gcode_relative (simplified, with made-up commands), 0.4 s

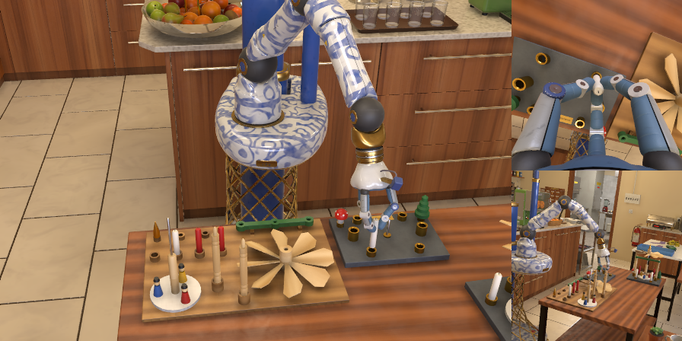R 558 304 105, 29 14 -95, 3 -99 -14, 8, tips 0 -11 146, 12 7 146, -9 5 146. Base. Camera 1608 121 901, -84 -7 -53, -8 100 0

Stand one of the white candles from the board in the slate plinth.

G91 G1 X0.4 Y0.4 Z-14.1 A0.0 B0.0 C0.0 S5.8
